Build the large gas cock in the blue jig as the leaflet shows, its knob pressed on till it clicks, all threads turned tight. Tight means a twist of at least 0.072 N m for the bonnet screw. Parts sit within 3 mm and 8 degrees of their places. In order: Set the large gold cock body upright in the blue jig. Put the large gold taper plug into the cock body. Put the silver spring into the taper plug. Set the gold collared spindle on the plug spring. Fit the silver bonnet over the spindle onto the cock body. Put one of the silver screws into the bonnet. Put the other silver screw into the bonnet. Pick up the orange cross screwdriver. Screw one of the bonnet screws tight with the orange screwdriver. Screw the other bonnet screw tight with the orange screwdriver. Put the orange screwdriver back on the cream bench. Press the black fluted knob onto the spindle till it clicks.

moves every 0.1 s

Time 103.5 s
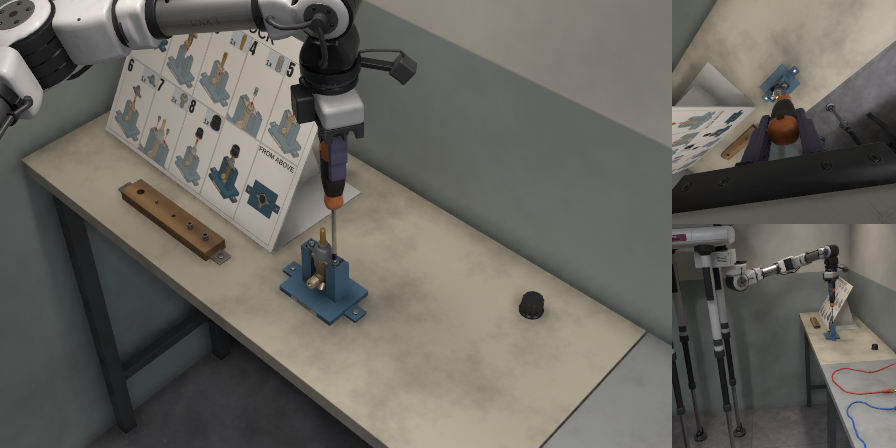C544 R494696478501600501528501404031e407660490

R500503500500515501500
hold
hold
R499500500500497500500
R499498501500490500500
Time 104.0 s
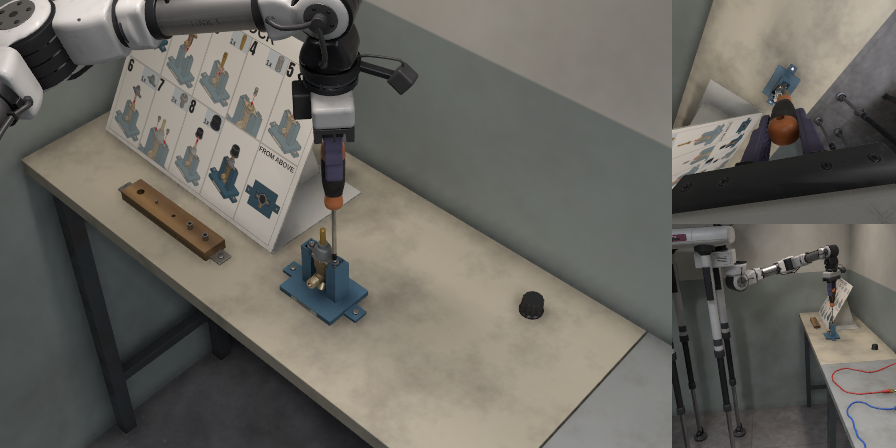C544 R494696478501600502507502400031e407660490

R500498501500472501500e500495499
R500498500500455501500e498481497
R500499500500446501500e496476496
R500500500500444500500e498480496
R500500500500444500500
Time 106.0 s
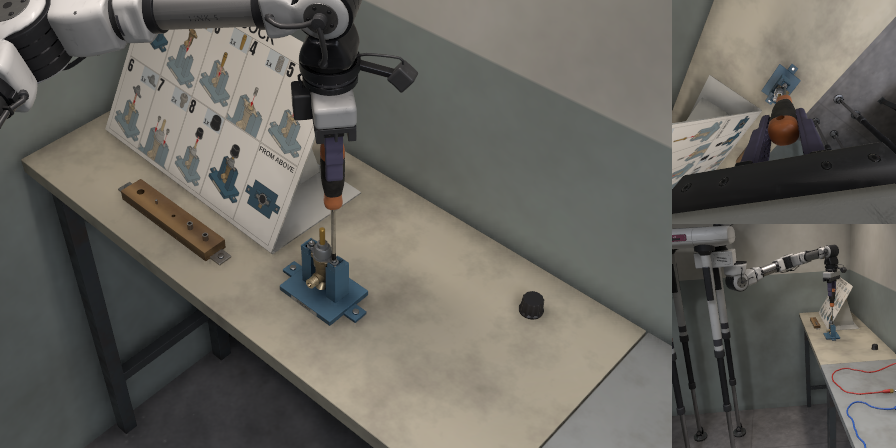C544 R494696478501600501508501400031e406657490

R500503500500503500500
hold
hold
R500500500500497501500
R500498500500490501500e500495499
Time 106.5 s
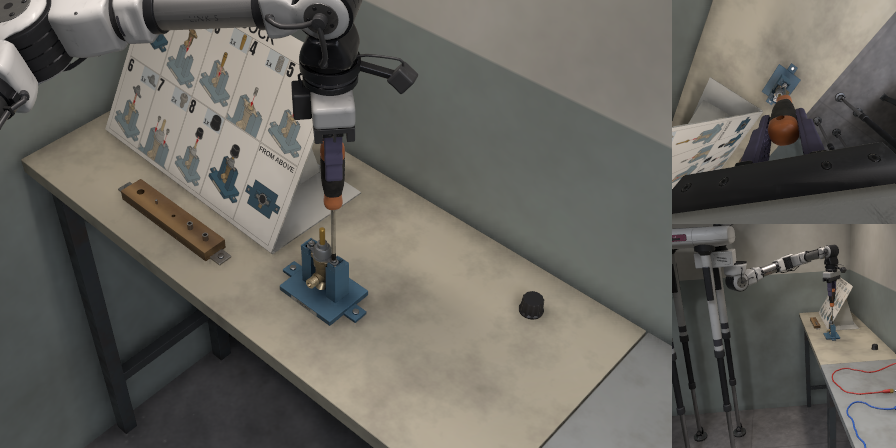C544 R494696478501600501510501400031e406657490

R500498500500473500500
R500498500500455500500e499490498
R500499500500446500500
R500500501500444500500e499490498
R500500500500444500500
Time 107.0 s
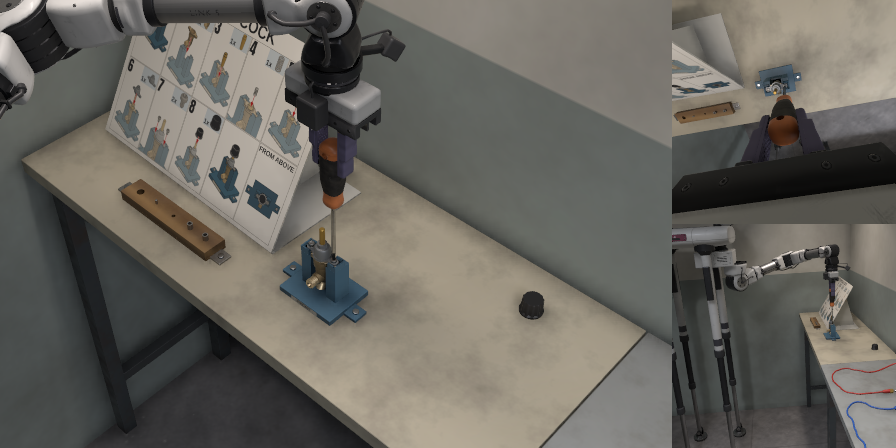C544 R494696478500600501581501441031e406653489

R500500501500444500500e500489497
R500500500500444500500
R500500500500448500500e499489497
R500502500499467500500
R500503500500491500500
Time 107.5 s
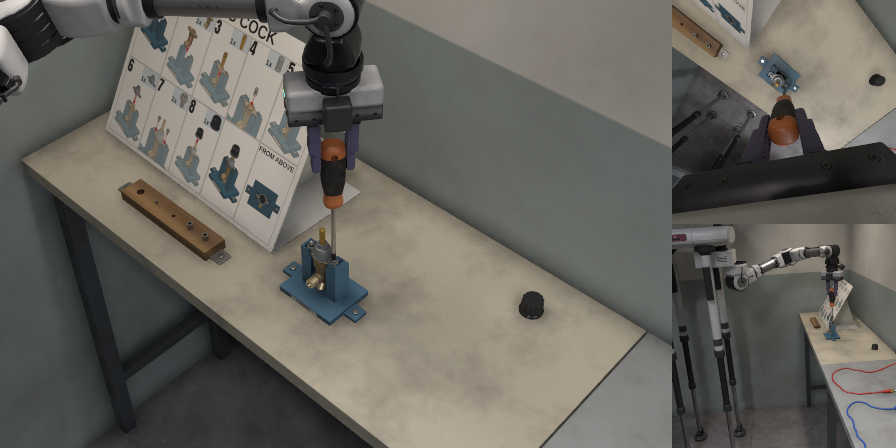C544 R494696478499600500599501517031e405648488

R500503500500520500500
R500503500500543500500e499510503
R500503500500554500500
R500503500500556500500e499511503
R500503500500556500500
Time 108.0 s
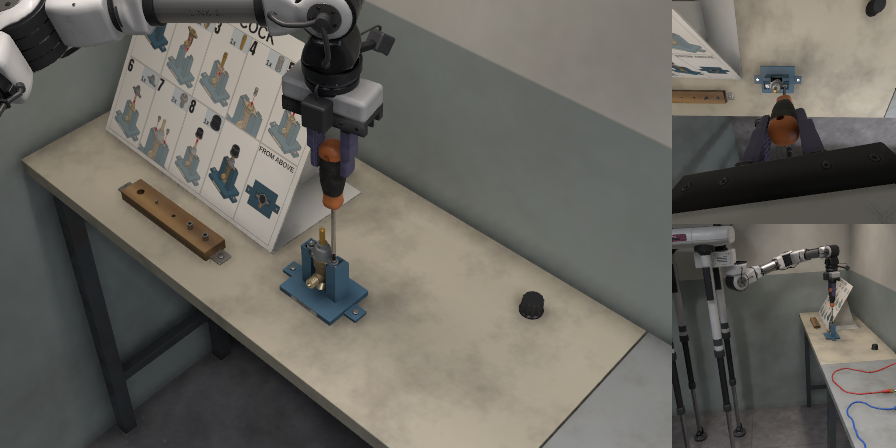C544 R494697478500600501581501442031e406652489

R500503500500553500500e500508502
R500503500500535500500
hold
hold
hold
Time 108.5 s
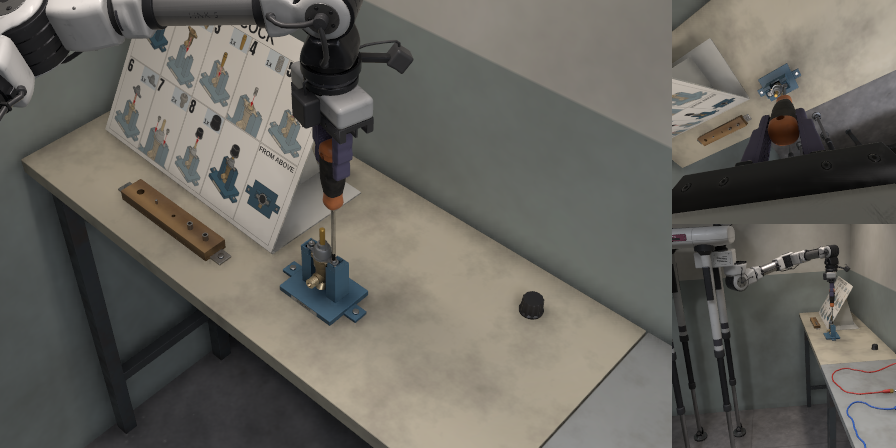C544 R494697478500600501552501415031e406654489

R500500500500497500500
R500498500500490500500
R500498500500473500500e502493498
R500498500500455500500
R500499500500446500500e501489497
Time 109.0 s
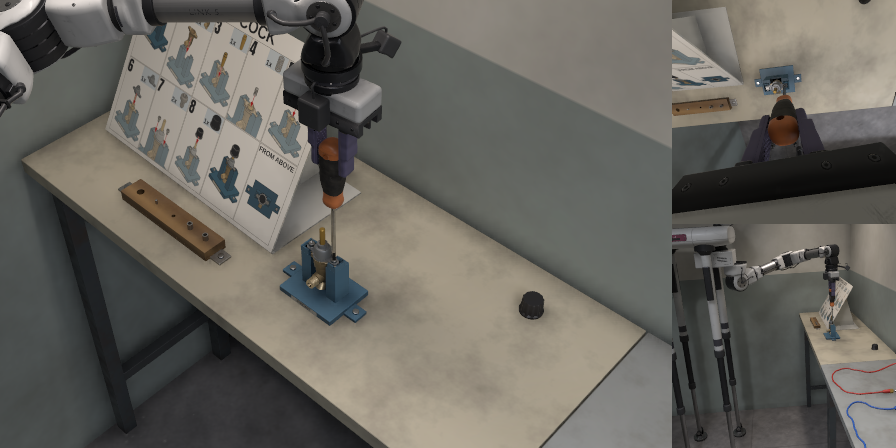C544 R494696478500600501586501448031e406652489

R500500500499444500500
R500499500499444500500e499488497
R499500501500444501500
R500500500500444501500e499489497
R500500500500448500500
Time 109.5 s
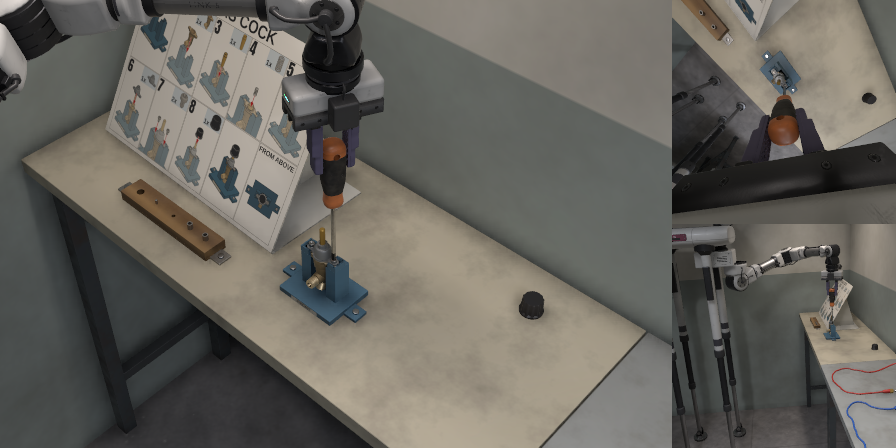C544 R494696478499600500589501545031e405647487

R500502500500467500500
R500504500500491500500
R500503500500521500500e500503501
R500503500500545500500
R500503500500557500500e501511503
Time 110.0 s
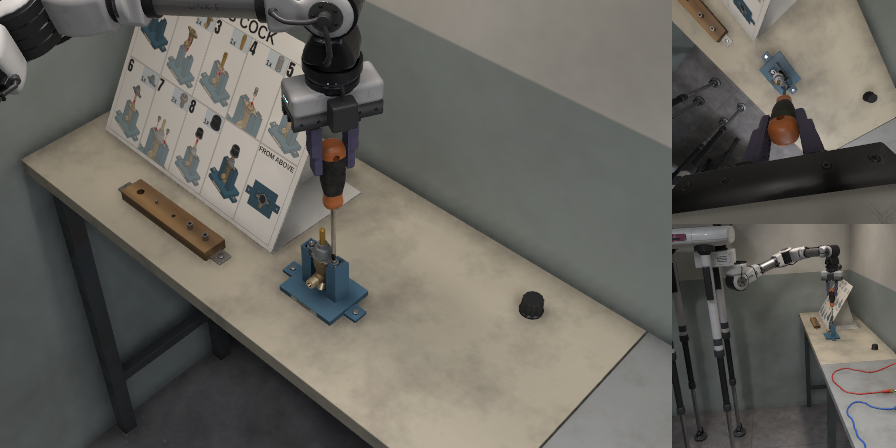C544 R494697478499600501597501524031e405647488

R500503500500559500500
R500503500500560500500e501512503
R500503500500560500500
R500503500500560500500e502509502
R500503500500556500500
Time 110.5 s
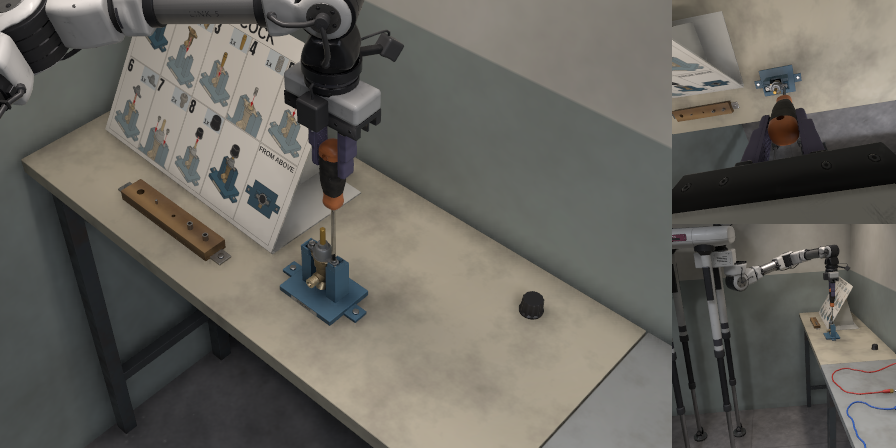C544 R494697478500600501576501435031e406653489

R500503500500536500500
R500503500500515500500
hold
hold
R500500500500498500500
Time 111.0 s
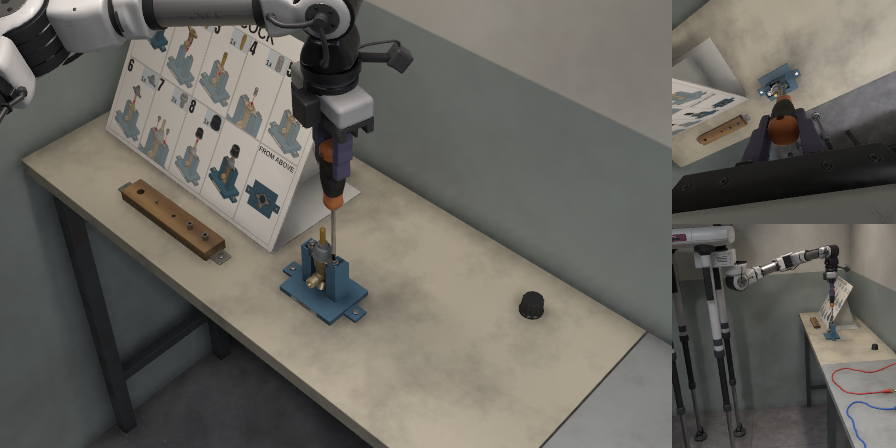C544 R494697478500600501553501415031e406655489

R500498500500491500500
R500498500500473501500e500492498
R500498500500455500500
R500499500500446500500e499488497
R500500500500444500500
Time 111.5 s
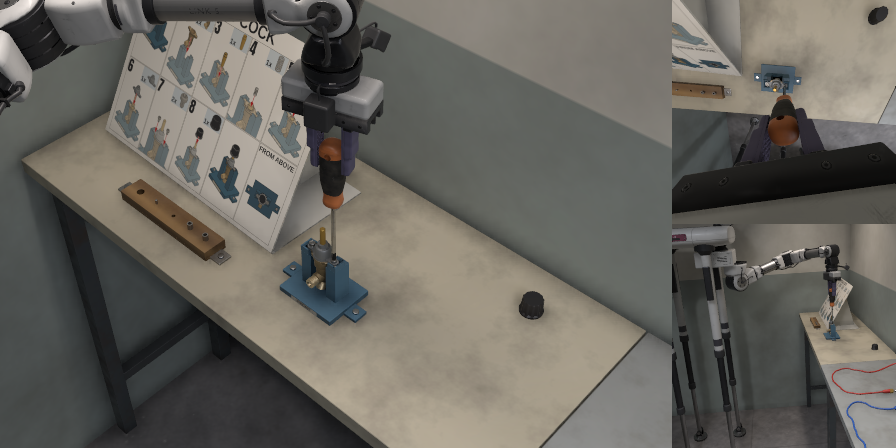C544 R494696478499600501594501466031e406651488

R500500500500444500500e499489497
R500500500499444500500
R500499501499444500500e498488497
R500500500499448500500
R500502500500467500500
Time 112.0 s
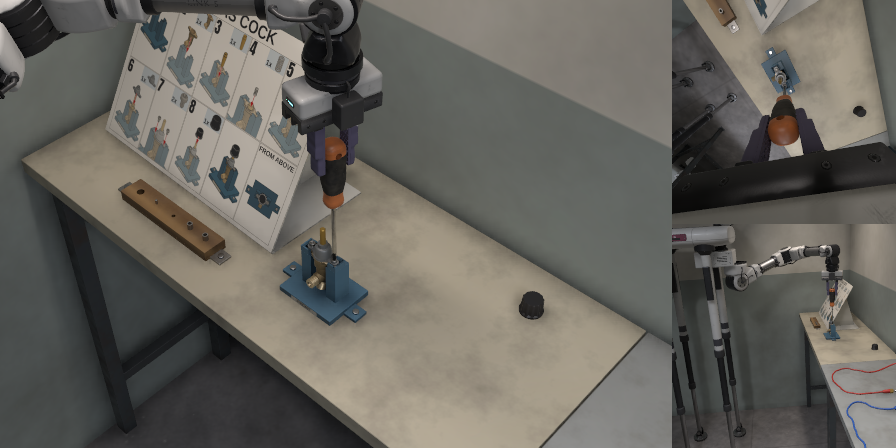C544 R494696478500600500582501558031e405646487

R500504500500490500500
R500504500500512500500e502501500
R500503500500528500500e501504501
R500503500500535500500
R500503500500535500500
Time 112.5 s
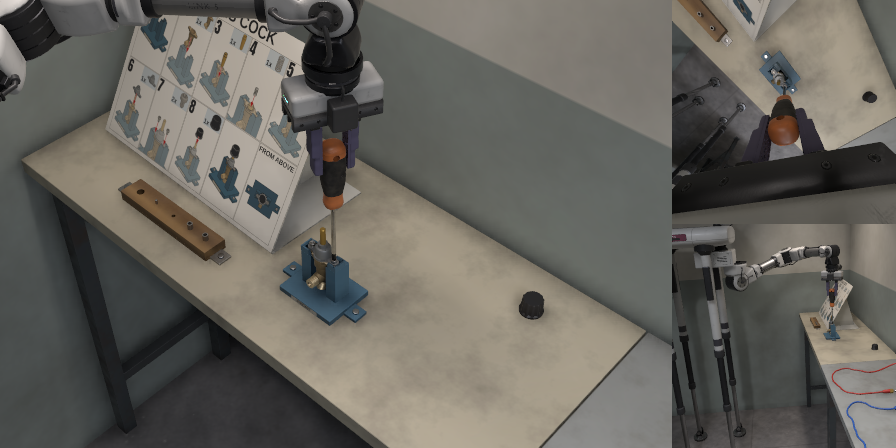C544 R494697478499600500596501529031e405647487

R500503500500524500500
hold
hold
hold
R500502500500498501500e500497499
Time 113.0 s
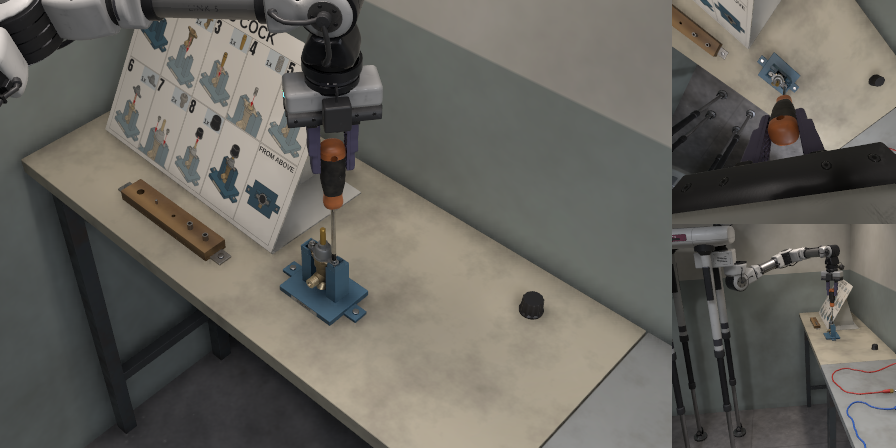C544 R494697478499600500599500516031e405649488

R500500500500494501500e500494498
R500496500500493500500
R500490500500494500500
R500481500500491500500
R500475500500484500500
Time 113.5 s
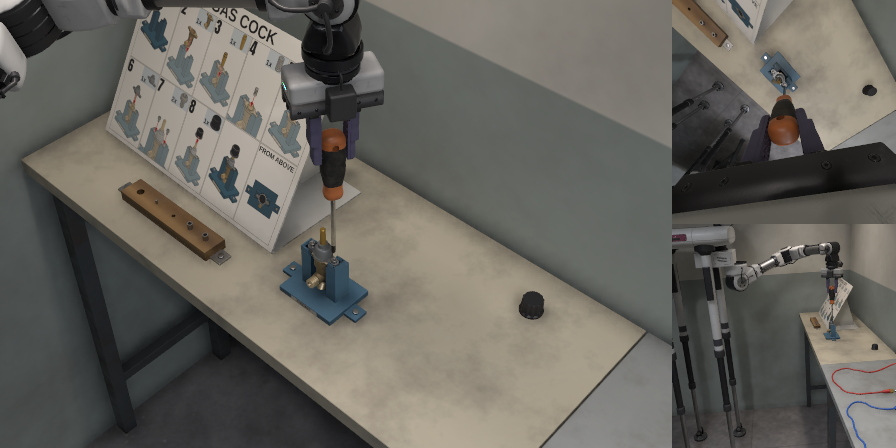C544 R494691478499600500595501531031e405646487

R500475499500470500500e500481493
R500477499501456500500e499477491
R500480500501448500500e500485494
R500481500500446500500e501493497
R499482500500446500500e501493497
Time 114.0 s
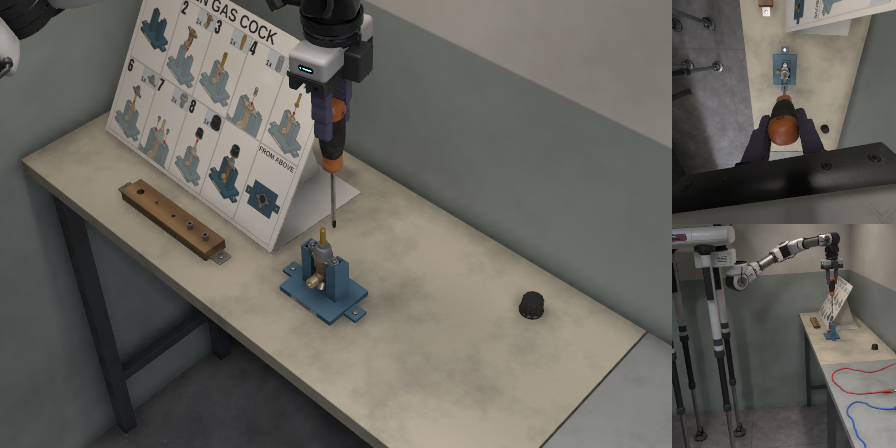C544 R494681478499600500550500587031e405638484

R499482500500446500500e501495497
R498482501501446500500
R497483503500446500500e498493497
R495485506500446500500e496495499
R492489509500446500500e493496500
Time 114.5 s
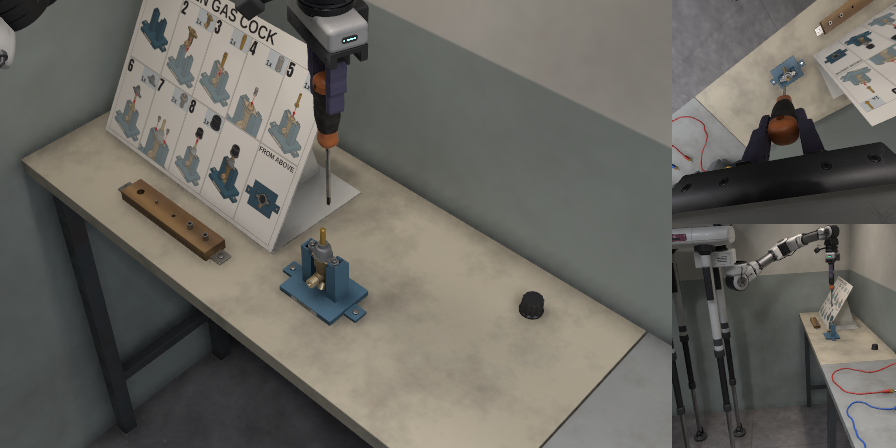C544 R492672479500600500447500585031e405634482

R490495511500446500500e490501503
R489501511500446499500
R490508510500446499500e488504505
R492512508500446500500e491505504
R495516505500446500500
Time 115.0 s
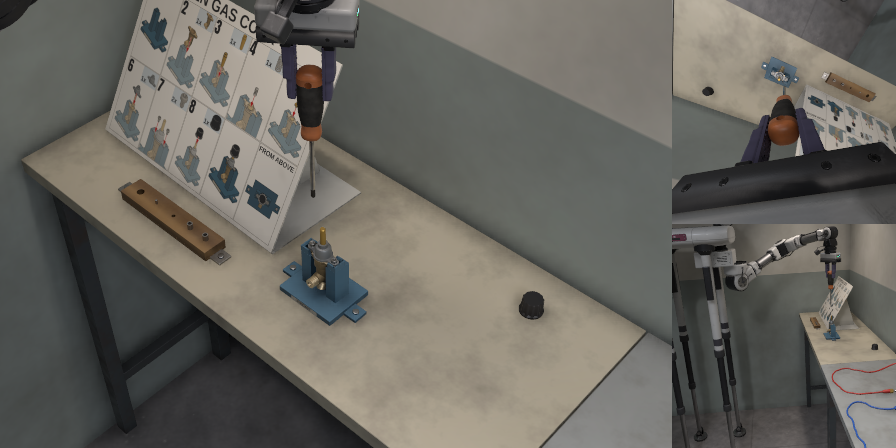C544 R487675484500600500400500503031e399635484

R497517503500446500500e495509505
R498517502500446499500e495509505
R499518502499446499500e495503502
R499520501499447499500e494496499
R499520500500450500500e495495499
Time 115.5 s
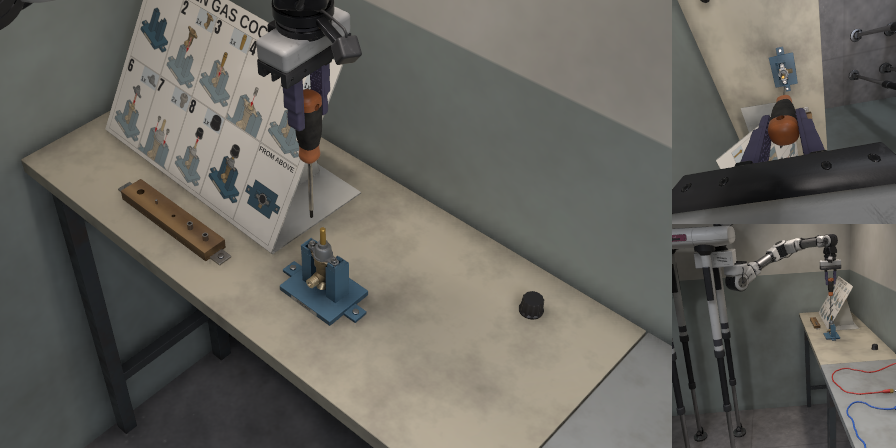C544 R487683485501600500434501425031e396637485

R499520500500462500500e496498500
R499518500500476500500
R499512500500488500500
R500505500500495499500
hold
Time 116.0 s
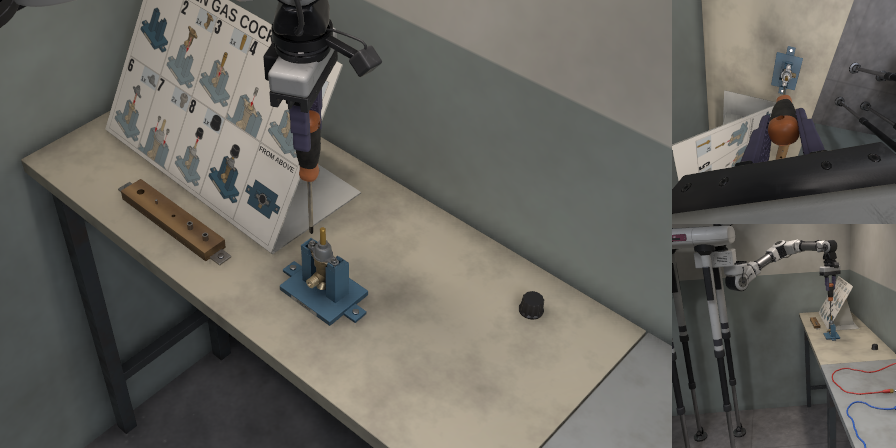C544 R487691485502600501469501405031e395637486

hold
hold
R500505500500500501500
R500511499
R500512499
R500508500500504500500
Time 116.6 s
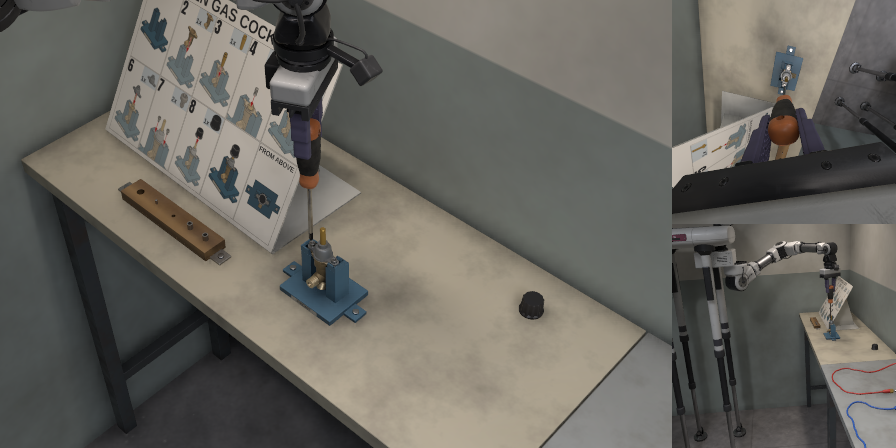C544 R487694485501600501469501405031e396639486

R500505500500523500500e500507503
R500504500500543500500e500512505
R500504500500554500500e501516506
R500502500500557500500e501515505
R500503500500557500500
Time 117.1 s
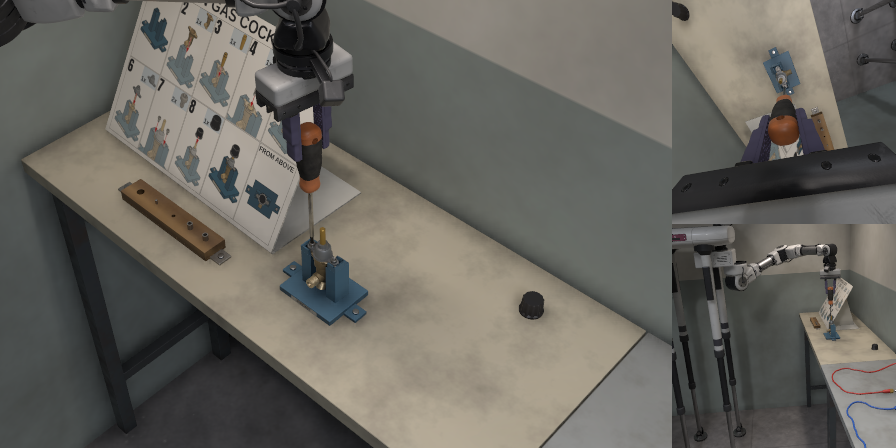C544 R487696485501600500414501449031e396644488

R500503500500557500500e501514504
R500503500500557500500
R500503500500557500500e501514504
R501503500500557500500
R501503500500558500500e501512503
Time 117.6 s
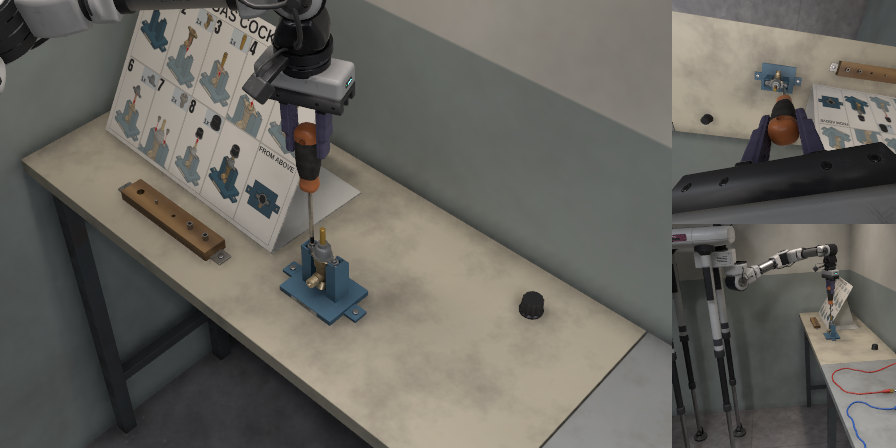C544 R487696485501600499412501548031e397652490

R501503500500558500500
R500503500500557499500e501510502
R500503500500557499500
R501503500500557499500e501510502
R501503499500557500500
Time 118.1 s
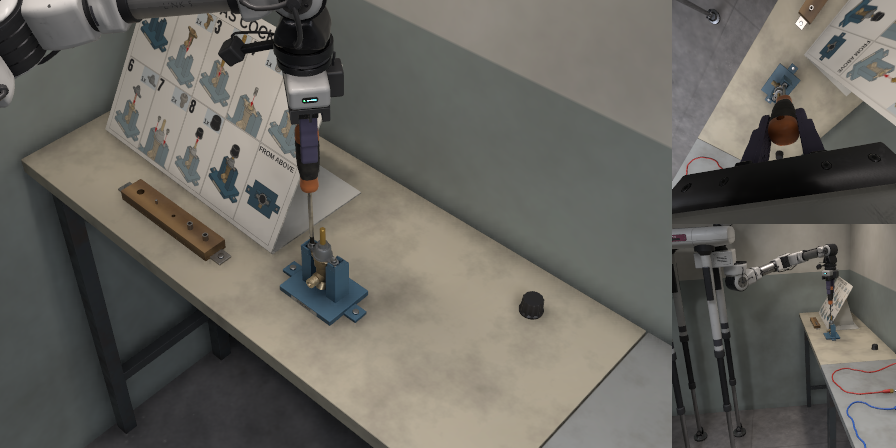C544 R486696485500600499497501600031e398656491

R501503499500557500500e500505501
R501503500500557500500e498494499
R501503500499557500500e498495499
R501503500499557500500
R501503499500558500500e502507501
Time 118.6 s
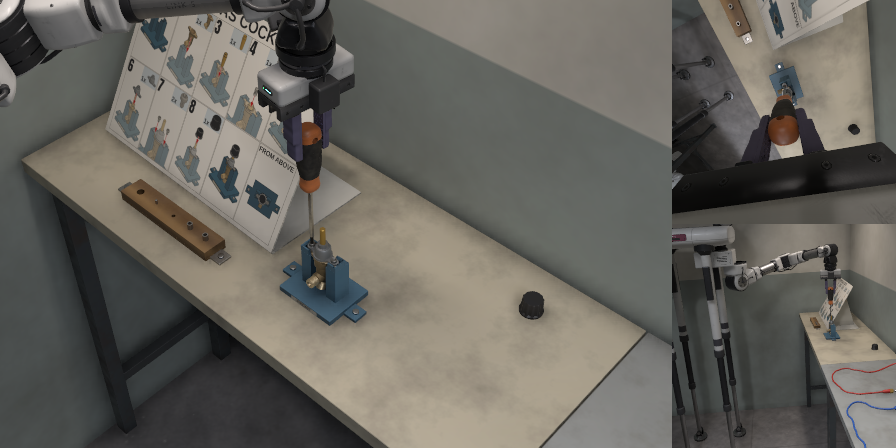C544 R487696485499600501584500554031e399656491

R500503499499558500500e496497500
R500503499499557499500e495496500
R500503500499557500500e497503501
R501503499499557500500
R501503499499557500500e502508501
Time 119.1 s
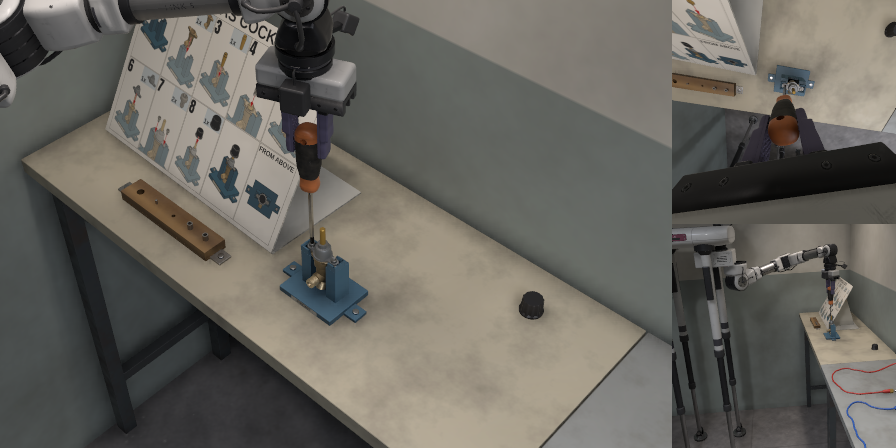C544 R487696485500600501589501455031e398657491

R500503499500557500500
R500503499499557500500e500507501
R500503500499554500500
R500503500499535500500
hold
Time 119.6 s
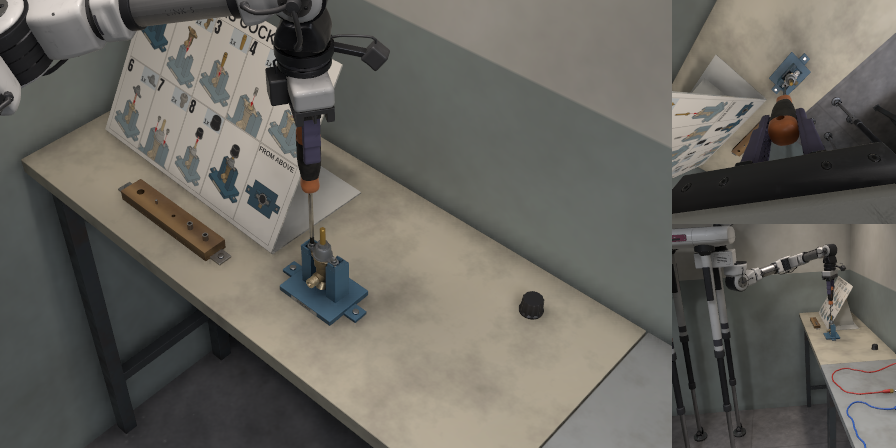C544 R487696485501600501522501403031e399660492

hold
hold
R500500499
R500498499500496501500
R500498499499476501500e497480497
R500498500499453500500e495474496
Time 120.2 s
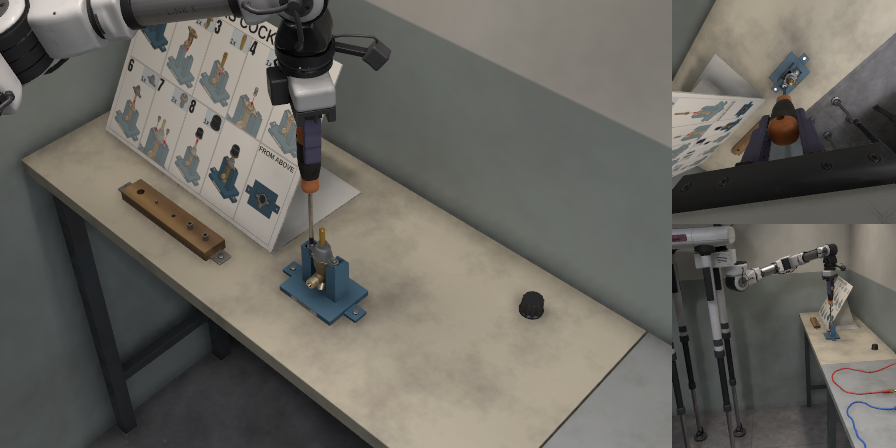C544 R487696485500600501530501405031e399657491

R500498500500441500500
R500500500500439500500e499487497
R500501500500440500500
R500499500499440500500e498488497
R500499500499440500500
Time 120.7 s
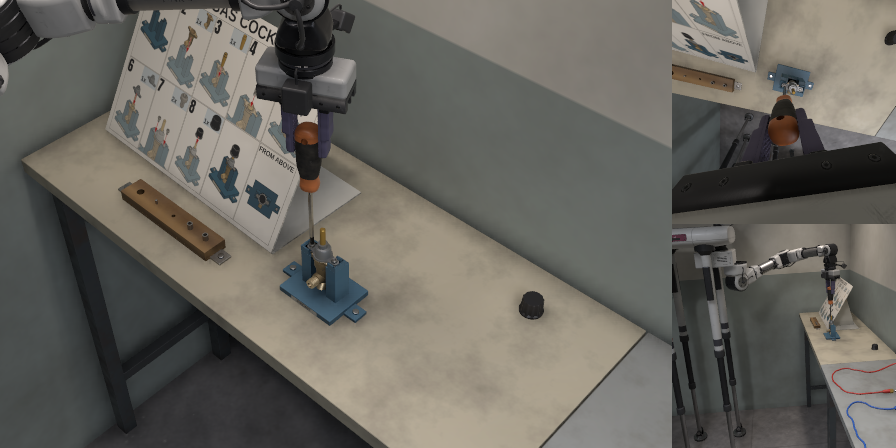C544 R487695485500600500598500482031e397650490

R500500500500439500500
R500500500500439500500
R501500500500439500500e499490497
R501500500499440500500
R501500500499440500500e498487496
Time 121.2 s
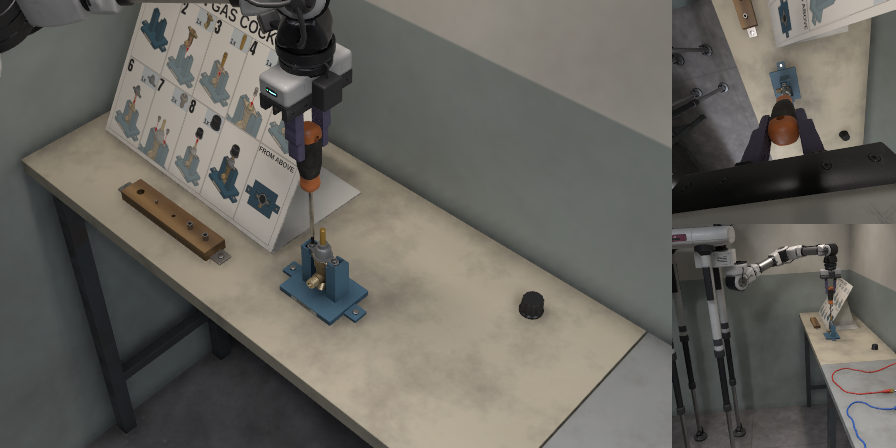C544 R487695485500600500561500579031e397645488

R500500500499439500500
R500500500500439500500e498502501
R500500500500439500500
R500500500499439500500
R500500501500439499500e498502501
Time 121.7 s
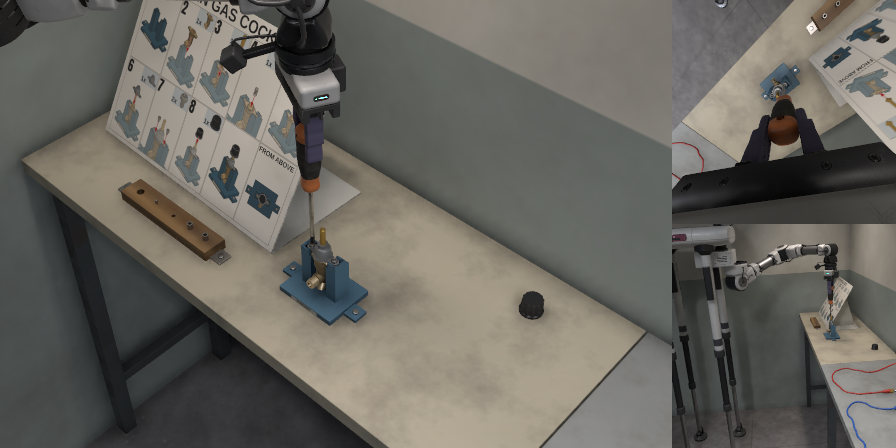C544 R487695485500600499467501594031e396643488

R500500500500440500500
R500500501499440500500e499502501
R500499501500439500500e499502501
R499500500500439500500
R500501500500443500500
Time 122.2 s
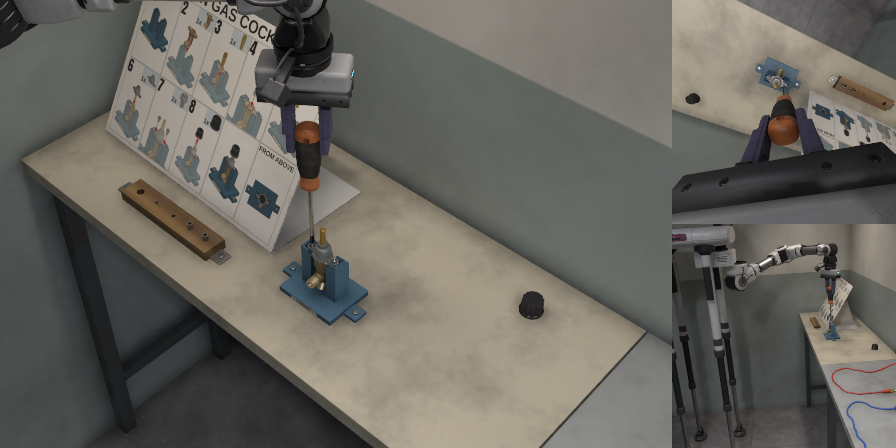C544 R487695485501600500400501503031e396644488

R500503500500464500500e500503501
R500505500500490500500
R500504500501522500500
R500504500501547500500
R501504500501559500500e502512503
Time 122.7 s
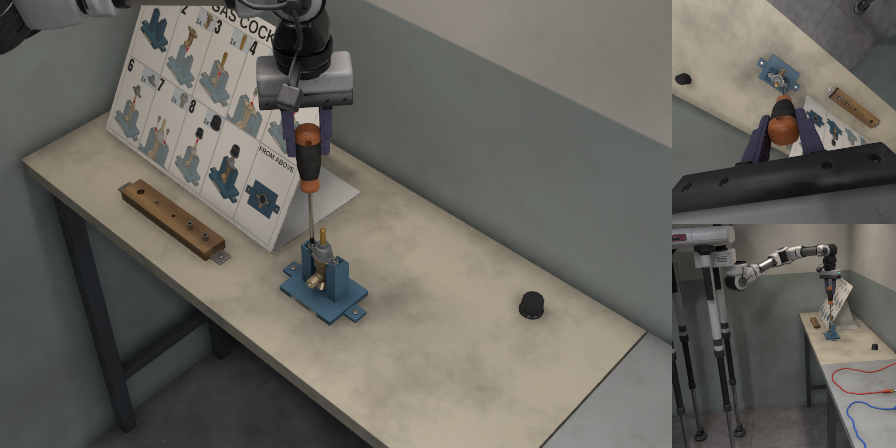C544 R487696485501600500400501503031e396648489

R501504501500561500500e501508502
R501504501500562500500e502509502
R501504500501562500500e502512503
R501504500501562499500e502513503
R501504500500562499500e502512503
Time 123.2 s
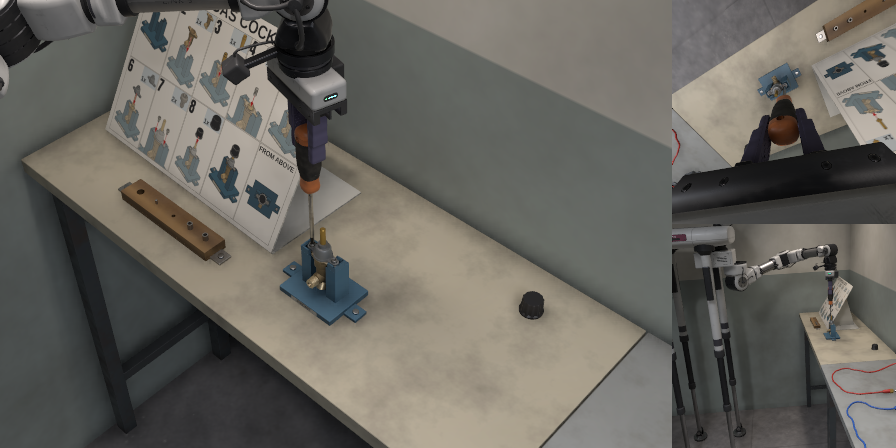C544 R487696485500600500447500585031e397652490

R501504500500562499500e501513503
R501504500500562499500e503510502
R501504500500562499500e502511502
R501504500500562499500e502511502
R501504499500562499500e500500500
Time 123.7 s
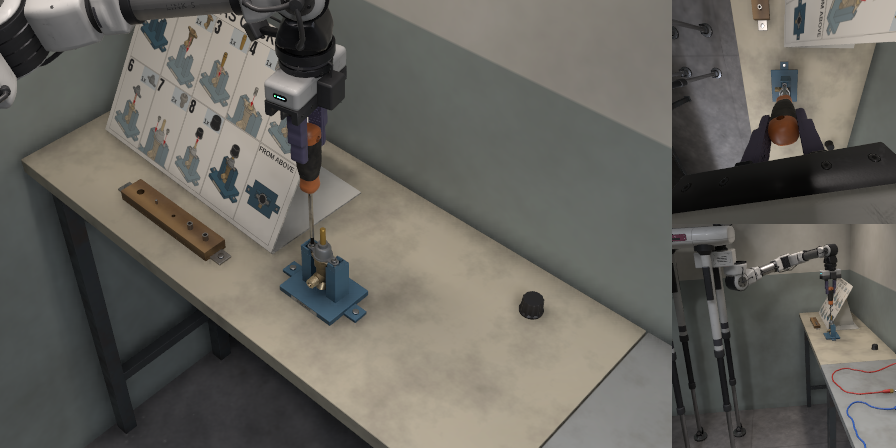C544 R487696485500600500561500579031e399657491

R501504499500562500500e499495499
R500504500500562500500e500500500
R500504500500562500500e500509502
R500504500499562500500e500509502
R500504500500562500500e498497500
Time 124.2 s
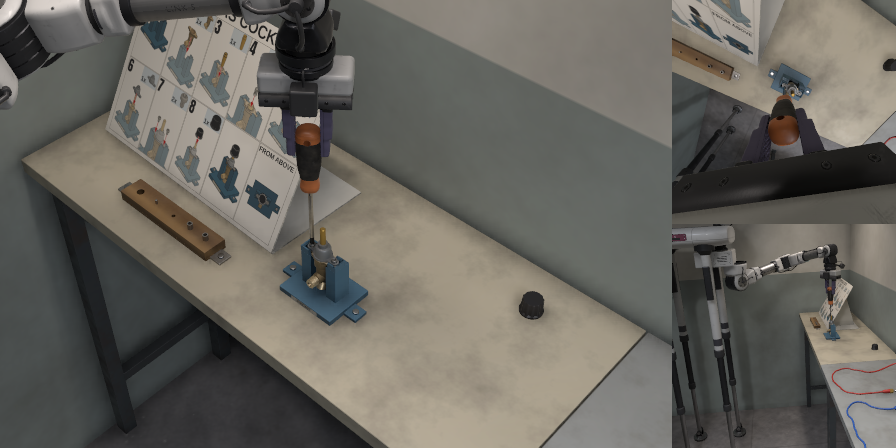C544 R487696485500600501598500482031e399657491

R500504500500562500500e496497500
R500504500500562500500e498504501
R500504500500562500500e502508501
R500504500500558500500e502508501
R500504500500538500500
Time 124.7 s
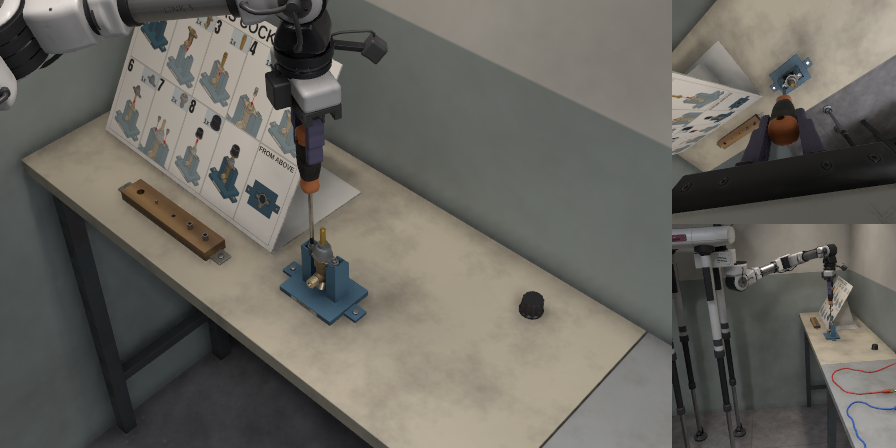C544 R487696485501600501540501408031e398658491

hold
hold
hold
R501501500
R501498500500497500500
R500498500499477500500
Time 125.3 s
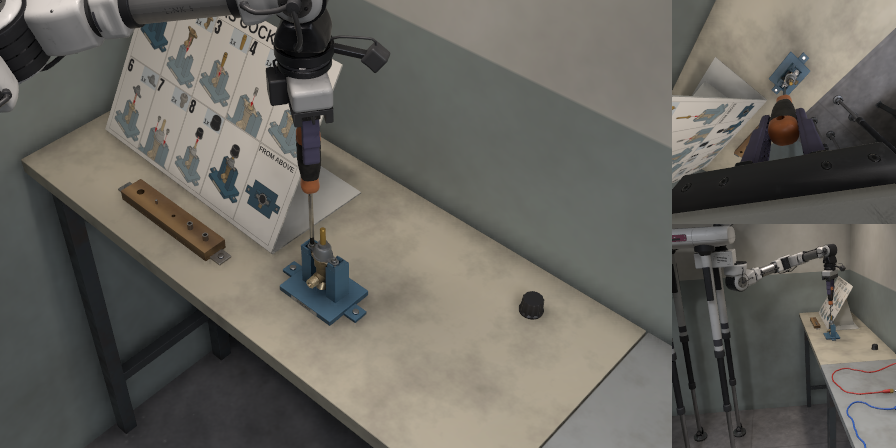C544 R487696485501600501520501402031e398658492

R500498499499454500500e499492499
R500499499500442500500
R500500499500440500500e499489498
R500501500499440500500
R500500500499440500500e498490498
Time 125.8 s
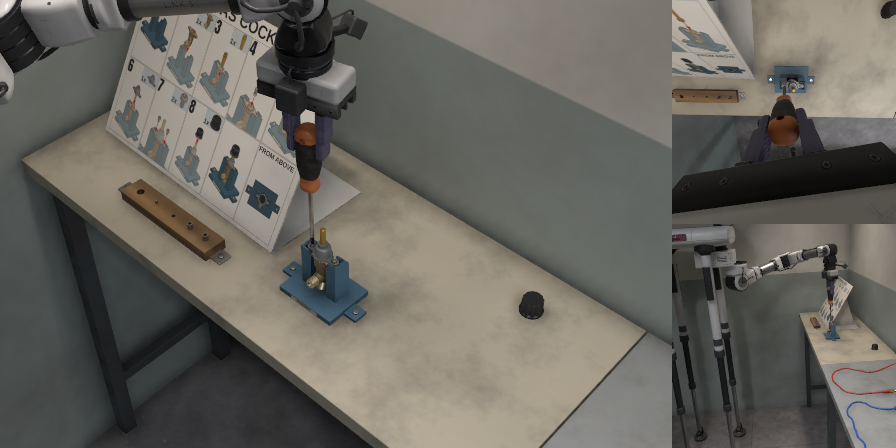C544 R487696485500600501592500461031e398654491

R500500500499439500500
R501500500499439500500e499487497
R501500500499439500500
R501500500499440500500e499486496
R501500500500440500500
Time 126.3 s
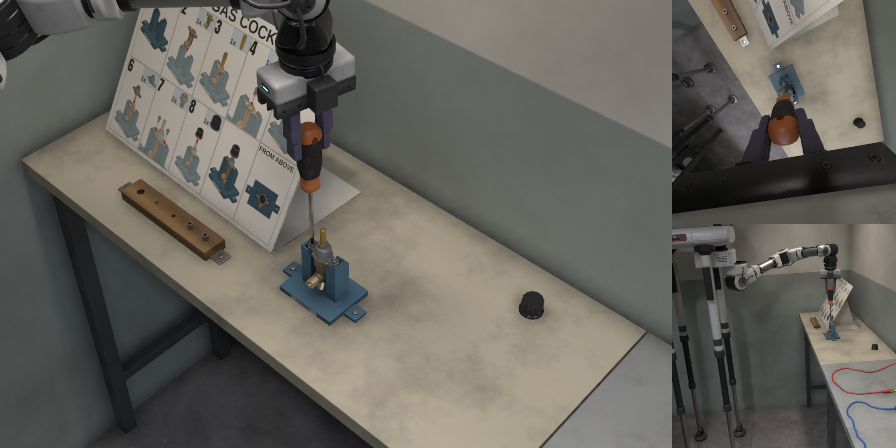C544 R487696485500600500577500564031e397648489

R501500500500439500500e498487496
R500500500499439500500
R500500501499439500500
R500500500499439500500e499499500
R500500501500439500500
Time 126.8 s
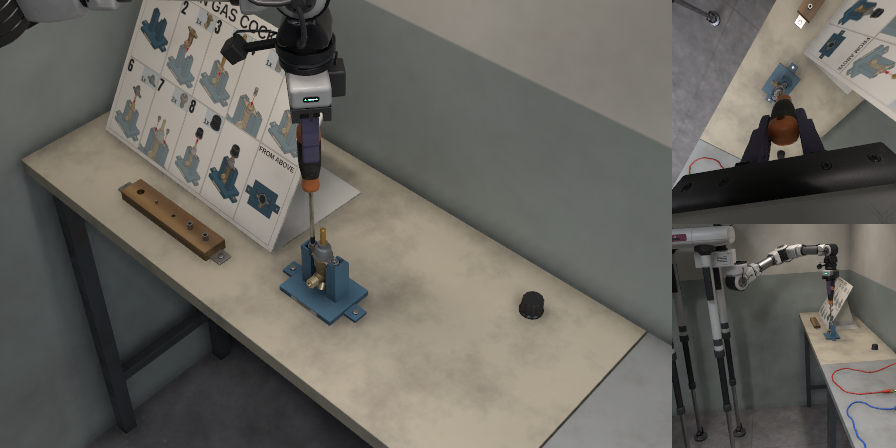C544 R487696485500600499478501597031e396644488

R500500500500440500500e498503501
R500500500499440500500
R500500501499439500500e499502501
R500499501500439500500e499502501
R499500500500439500500
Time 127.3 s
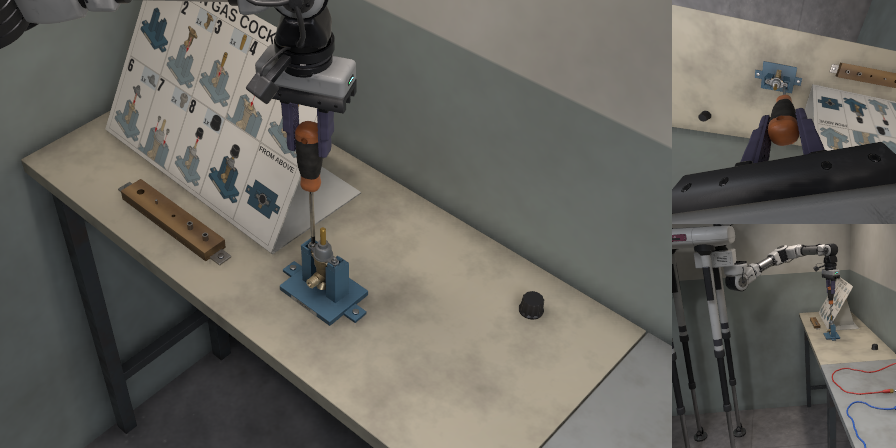C544 R487696485501600500403501525031e396644488

R499500500500443500500e499502501
R499502500500464500500
R500504500500490500500
R500504500500522500500
R501503500500547500500
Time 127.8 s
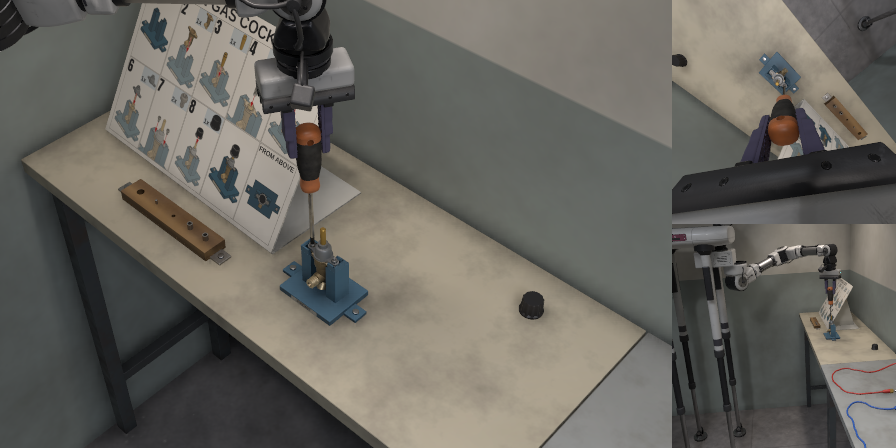C544 R487696485501600500401501484031e396646489

R501503500501559500500e502511503
R501503500500561500500e501505501
R501503500500562499500
R501503500500562499500e502512503
R501503500500562499500
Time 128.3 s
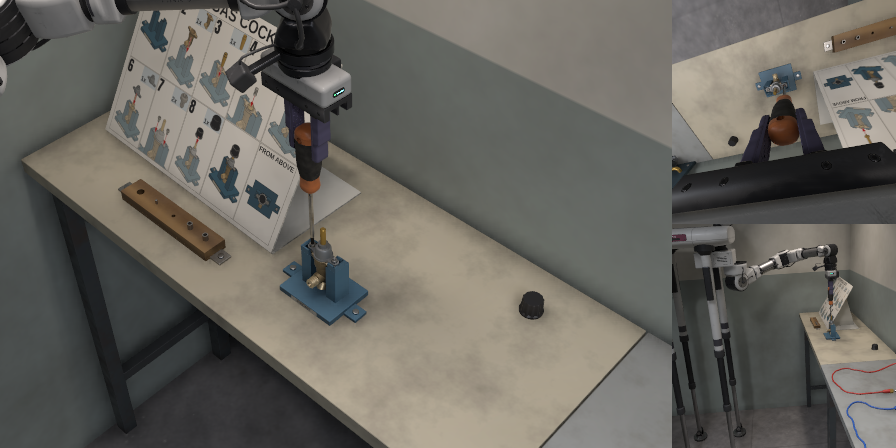C544 R487696485501600499438501579031e397651490

R501503499500562499500e503513503
R501503499500562499500
R501503499500562500500e502511502
R501503499500562500500
R500503499500562499500e502508501
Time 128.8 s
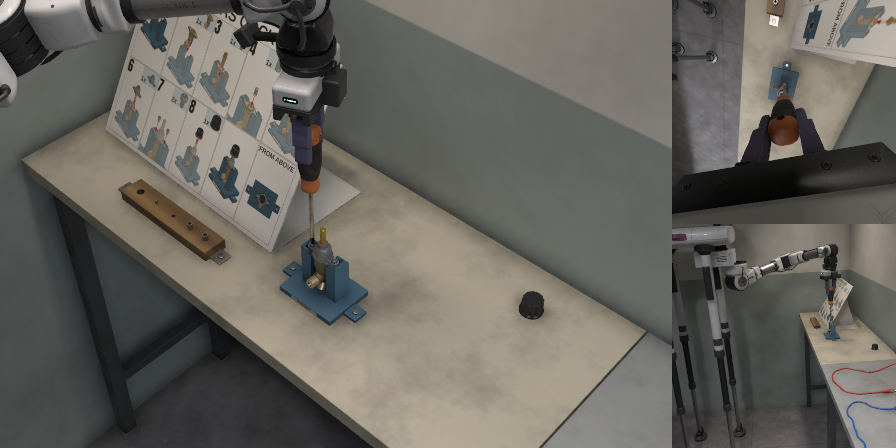C544 R487696485500600500542500591031e399657491

R500503499500562499500e497498500
R500503499499562500500e498494499
R500503499500562500500
R500503499500562500500e502506501
R500503500499562500500e501505501
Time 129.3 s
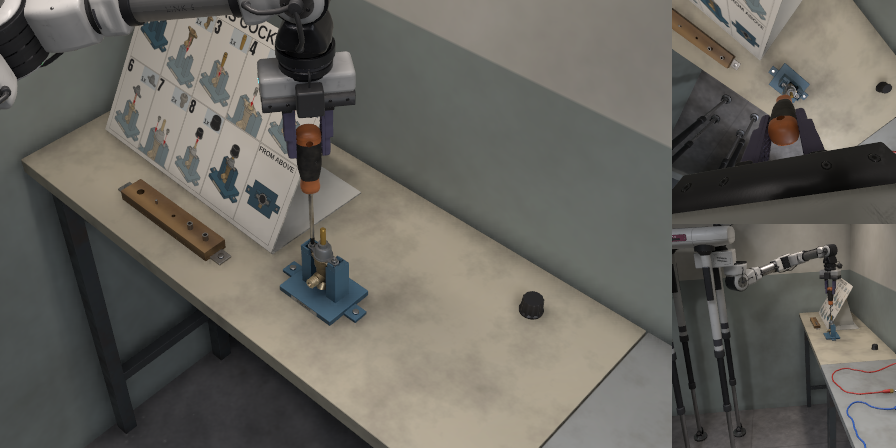C544 R487696485500600501599500514031e398657491

R500503500499561500500e497497500
R499503500500561500500e498497500
R500503500500562500500
R500503500500562500500e502508501
R500503500500558500500
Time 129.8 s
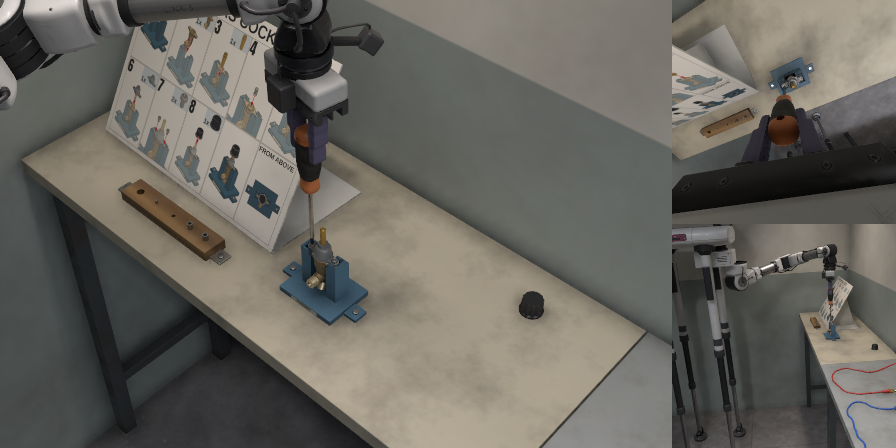C544 R487696485501600501549501413031e398658491

R500503500500538500500
hold
hold
hold
R500500500
R500498500500497500500
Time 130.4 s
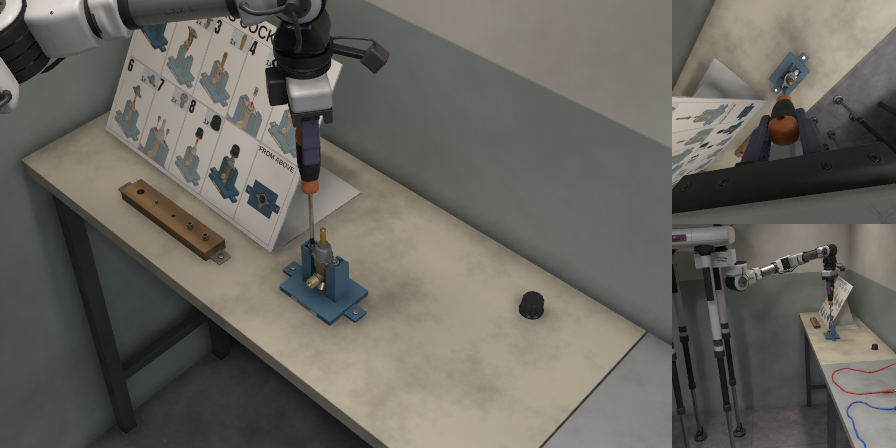C544 R487696485501600501518501402031e398659492

R500498500499477500500e500493499
R500498499499454500500
R500499499500442500500e500488498
R500500499500439501500
R500500500499439501500e499489498
